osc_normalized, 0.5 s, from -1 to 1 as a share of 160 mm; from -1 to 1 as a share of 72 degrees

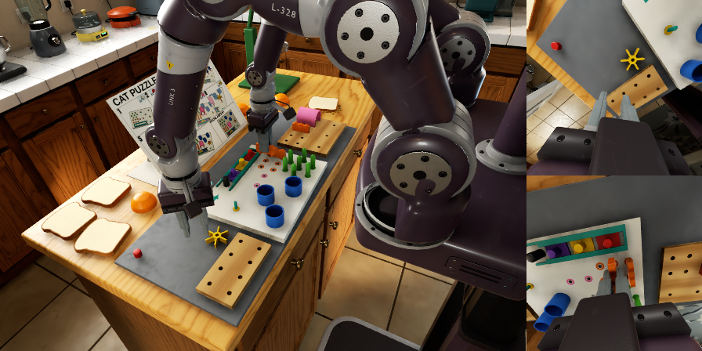R 475 -144 81, 0 0 -100, 4 -100 0, 10. L 430 234 129, 0 0 -100, -77 -64 0, 27. Base. Camera 56 564 640, 41 -66 -63, -87 -48 -6

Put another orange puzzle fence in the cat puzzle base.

[-0.116, -0.014, -0.138, 0.000, 0.000, 0.000, 1.00, 0.000, 0.000, 0.000, 0.000, 0.000, 0.000, 0.43, 0.000, 0.000, 0.000]
